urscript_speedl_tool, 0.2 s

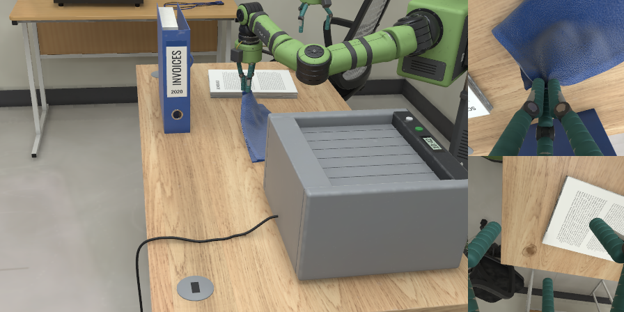R 275 613 2018, 0 100 0, -58 0 -81, 102. L 65 728 1764, 0 100 0, 30 0 -95, 7. Camera 839, 2 48 88, 100 -4 0

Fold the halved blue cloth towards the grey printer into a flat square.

speedl(in_tool([0.000, 0.000, 0.000, 0.00, 0.00, 0.00]), a=5) # right
rq_move(0) # right
speedl(in_tool([-0.120, -0.041, 0.099, 0.00, 0.01, 0.20]), a=5) # left
rq_move(239) # left
